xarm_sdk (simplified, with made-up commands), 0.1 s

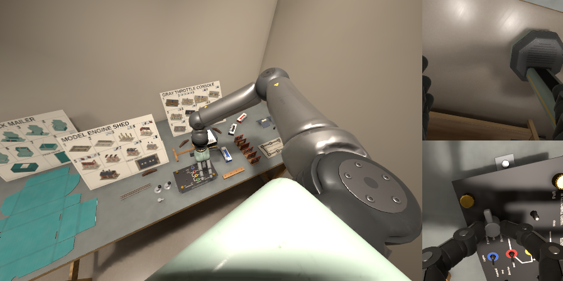R 490 -242 62, 0 -1 -100, -95 30 -1, 11, tips 0 -15 144, 23 91 139, 0 13 145, -23 91 139. L 317 484 384, 0 0 -100, 0 -100 0, 126, tips 0 76 145, 23 -74 147, 0 -74 147, -23 -74 147. Base. Head -34 49. Camera 119 -44 739, 54 -37 -75, -57 -82 0
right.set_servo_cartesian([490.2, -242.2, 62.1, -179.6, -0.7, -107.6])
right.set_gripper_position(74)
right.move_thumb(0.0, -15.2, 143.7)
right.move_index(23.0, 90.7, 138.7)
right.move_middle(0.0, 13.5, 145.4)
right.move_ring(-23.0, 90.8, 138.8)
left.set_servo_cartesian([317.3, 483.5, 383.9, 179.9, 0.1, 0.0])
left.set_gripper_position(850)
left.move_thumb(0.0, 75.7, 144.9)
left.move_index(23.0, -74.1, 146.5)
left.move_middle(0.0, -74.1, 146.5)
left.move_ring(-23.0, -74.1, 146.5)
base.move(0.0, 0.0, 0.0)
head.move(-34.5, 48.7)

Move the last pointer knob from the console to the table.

right.set_servo_cartesian([490.7, -242.6, 65.4, -179.6, -0.6, -107.6])
right.set_gripper_position(0)
right.move_thumb(0.0, 4.5, 133.5)
right.move_index(23.0, 84.5, 142.4)
right.move_middle(0.0, -16.6, 128.0)
right.move_ring(-23.0, 90.1, 139.4)
left.set_servo_cartesian([317.3, 483.7, 383.8, 179.9, 0.1, 0.0])
base.move(-0.1, -0.2, 0.0)
